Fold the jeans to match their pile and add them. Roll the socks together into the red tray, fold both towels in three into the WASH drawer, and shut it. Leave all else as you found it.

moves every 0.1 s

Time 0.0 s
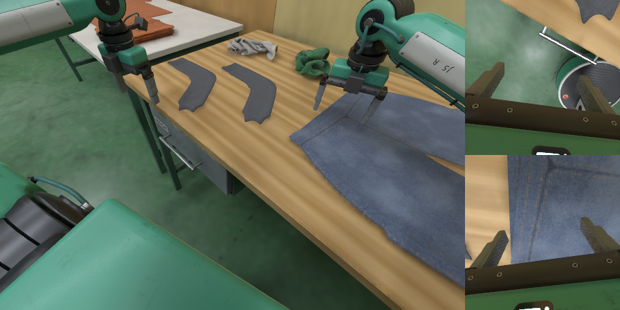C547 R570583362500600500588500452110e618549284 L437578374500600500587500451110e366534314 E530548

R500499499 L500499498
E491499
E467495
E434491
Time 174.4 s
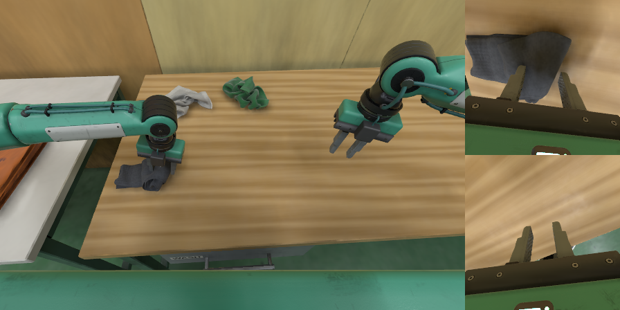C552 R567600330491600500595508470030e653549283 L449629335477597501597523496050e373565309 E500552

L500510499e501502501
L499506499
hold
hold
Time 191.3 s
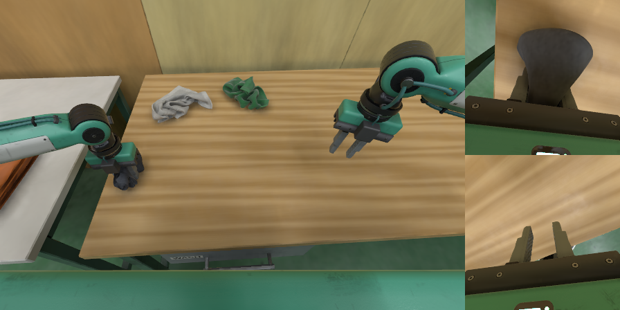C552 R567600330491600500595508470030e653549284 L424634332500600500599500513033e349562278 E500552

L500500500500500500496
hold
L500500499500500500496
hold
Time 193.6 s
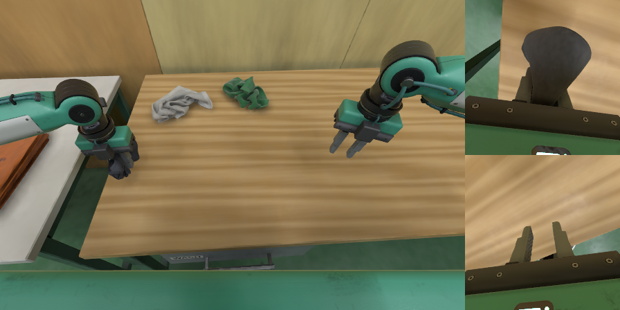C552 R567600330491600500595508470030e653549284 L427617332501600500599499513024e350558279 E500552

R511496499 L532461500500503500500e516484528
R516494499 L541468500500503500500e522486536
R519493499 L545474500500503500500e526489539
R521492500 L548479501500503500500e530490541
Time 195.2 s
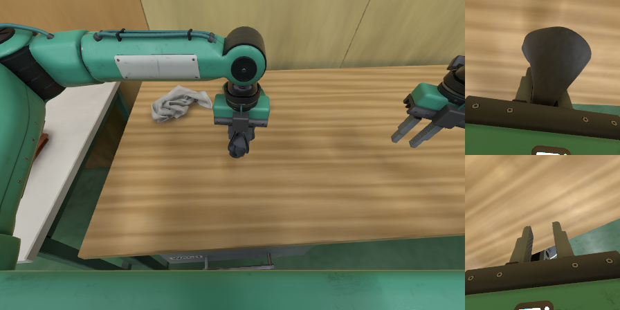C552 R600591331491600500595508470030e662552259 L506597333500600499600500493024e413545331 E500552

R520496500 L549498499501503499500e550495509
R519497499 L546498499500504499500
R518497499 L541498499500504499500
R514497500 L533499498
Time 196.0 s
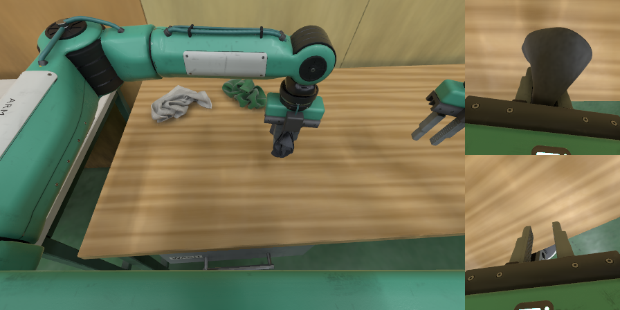C552 R612590332491600500595508470030e663553253 L532597333500600500599500487024e439543334 E500552

hold
hold
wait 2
L498500499
hold
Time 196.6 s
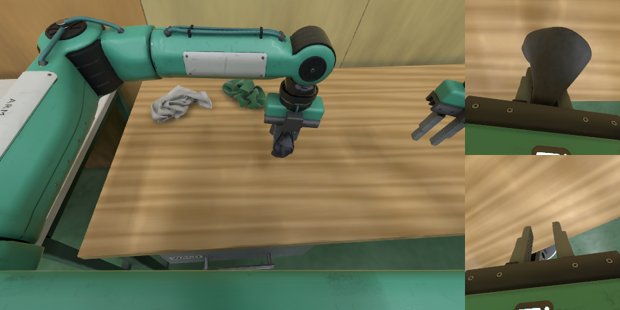C552 R612590332491600500595508470030e663553253 L532597333500600500599500487024e439544334 E500552

hold
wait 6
B500499500
B500498500
B500496500
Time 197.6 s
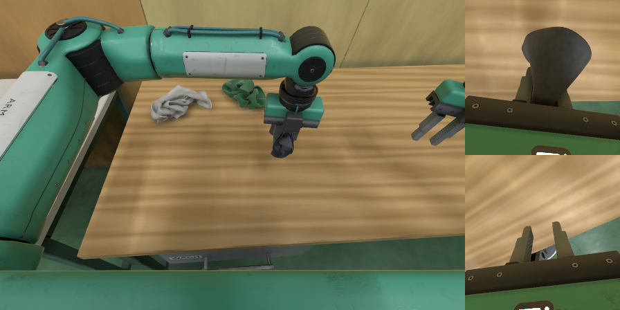C552 R612590332491600500595508470030e663553253 L532597333500600500599500487024e439544334 E500552

B500494500
B500493500
B500492500
B500491500
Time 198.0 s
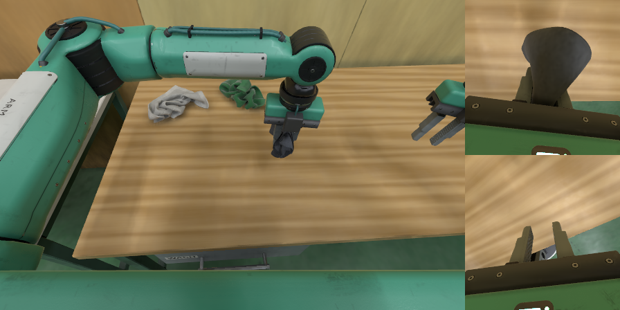C552 R612590332491600500595508470030e662553253 L532597333500600500599500487024e438544334 E500552

B500490500
B500490500
B500489500
B500489500
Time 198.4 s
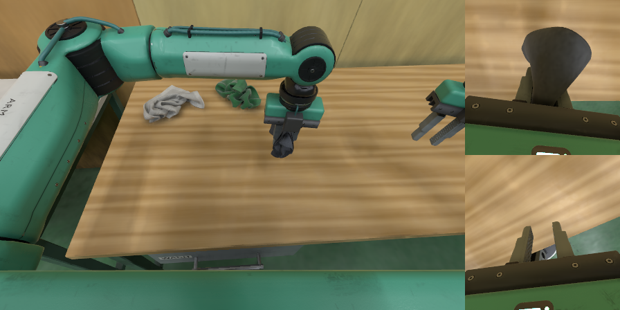C552 R612590332491600500595508470030e662553253 L532597333500600500599500487024e438544334 E500552

B500490500
B500491500
B500491500
B500492500
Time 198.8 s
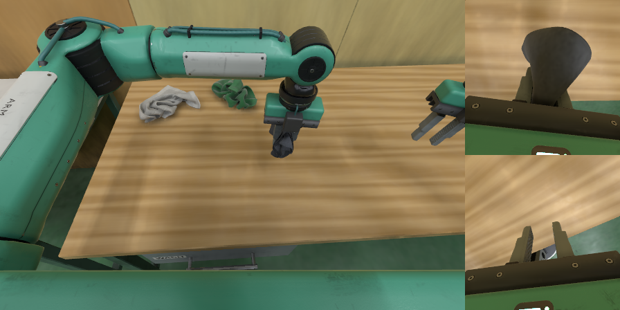C552 R612590332491600500595508470030e662553253 L532597333500600500599500487024e438544334 E500552

B500494500
B500495500
B500496500
hold
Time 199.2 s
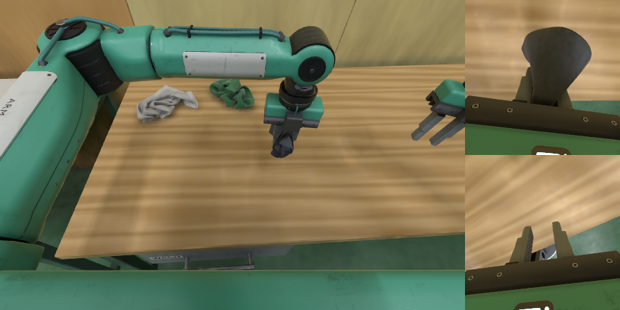C552 R611590332491600500595508470030e662553253 L532597333500600500599500487024e438544334 E500552

hold
B500499500
B500497500
B500495500
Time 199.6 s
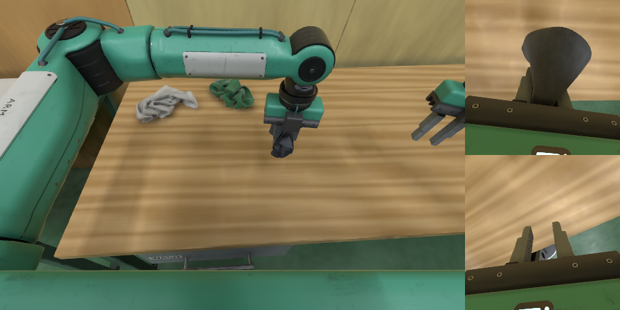C552 R612589332491600500595508470030e663553253 L532597333500600500599500487024e439544334 E500552

B501493500
B501492500
B500491500
B500490500
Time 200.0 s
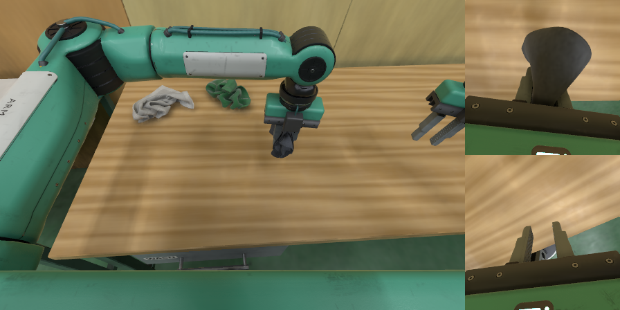C552 R612590332491600500595508470030e662553253 L532597333500600500599500487024e438544334 E500552

R499498498500499500500 B500490500
B500490500
B500490500
B500489500
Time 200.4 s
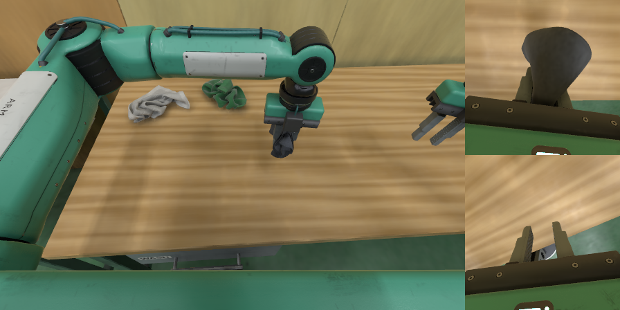C552 R612590332491600500595508471030e662553253 L532597333500600500599500487024e438544334 E500552

B500490500
B500491500
B500492500
B500494500
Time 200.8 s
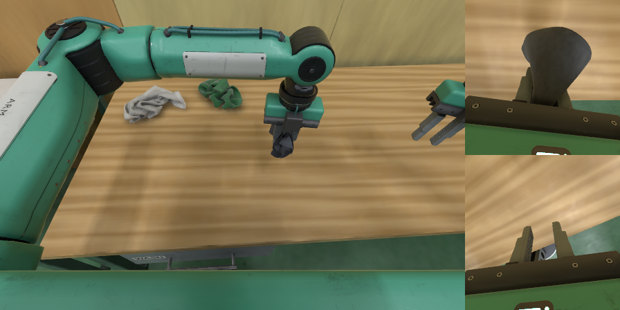C552 R612590332491600500595508471030e662553253 L532597333500600500599500487024e438544334 E500552

B500496500
B500497500
hold
B500499500
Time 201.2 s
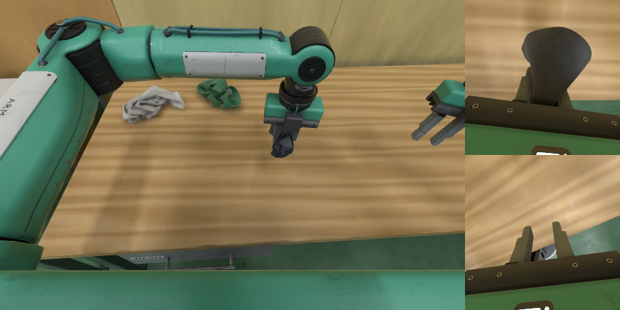C552 R612590332491600500595508471030e662553253 L532597333500600500599500487024e438544334 E500552

B500498500
B500496500
B500495500
B500493500
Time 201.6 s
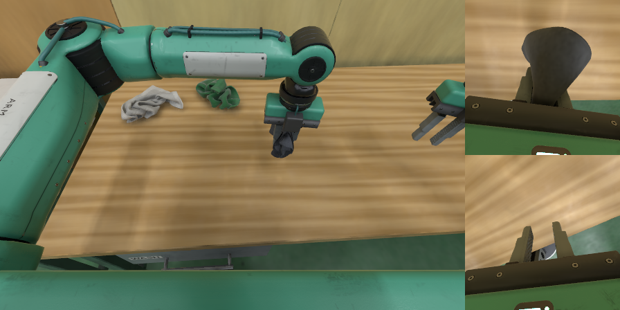C552 R612590332491600500595508471030e662553253 L532597333500600500599500487024e439544334 E500552

B500492500
B500491500
B500490500
B500490500
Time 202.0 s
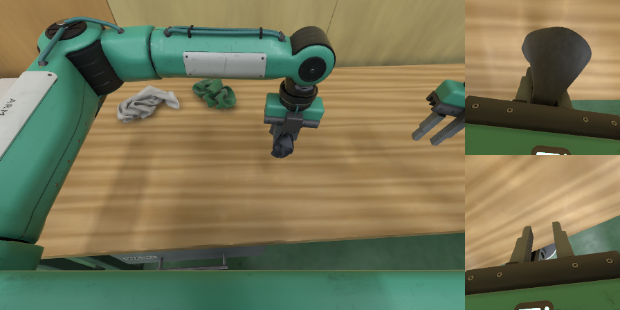C552 R612590332491600500595508471030e662553253 L532597333500600500599500487024e438544334 E500552

B500490500
B500489500
B500489500
B500490500
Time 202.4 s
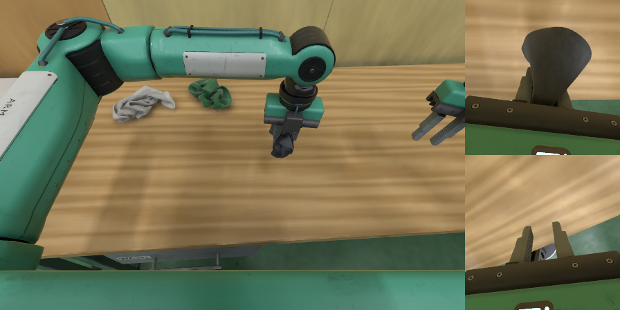C552 R612590332491600500595508471030e662553253 L532597333500600500599500487024e438544334 E500552

B500492499
B500493500
B500494500
B500495500
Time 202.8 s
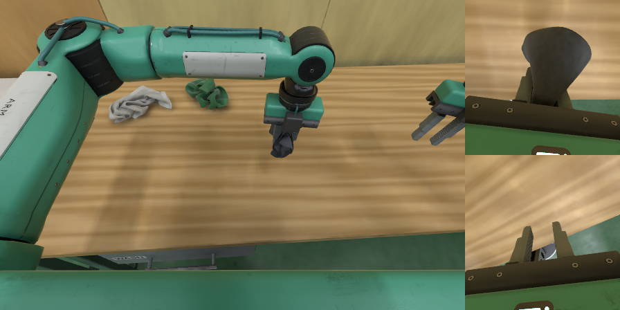C552 R612590332491600500595508471030e662553253 L532597333500600500599500487024e438544334 E500552

B500497500
hold
B500499500
B500498500
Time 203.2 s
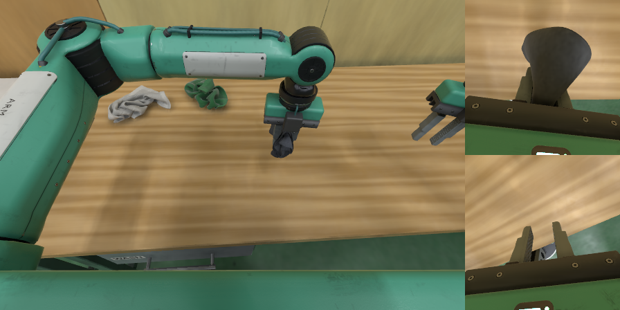C552 R612589332491600500595508471030e663553253 L532597333500600500599500487024e439544334 E500552

B501496500
B501494500
B500493500
L499499499 B499492500
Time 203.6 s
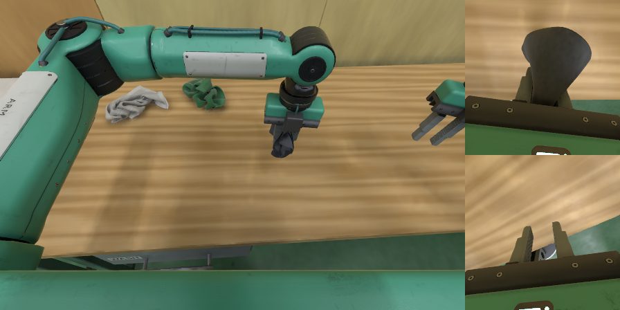C552 R612590332491600500595508471030e662553253 L532597333500600500599500487024e438544334 E500552

B500491500
B500490500
B500490500
B500490500
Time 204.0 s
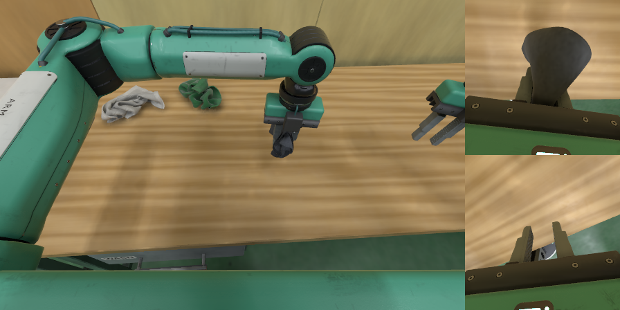C552 R612590332491600500595508471030e662553253 L532597333500600500599500487024e438544334 E500552

B500490500
B500490500
B500490500
B500491500
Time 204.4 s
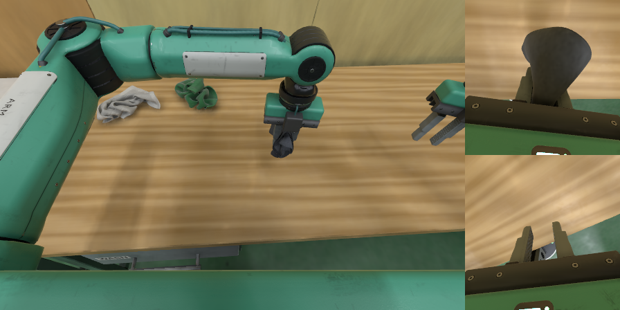C552 R612590332491600500595508471030e662553253 L532597333500600500599500487024e438544334 E500552

B500492500
B500494500
B500495500
hold
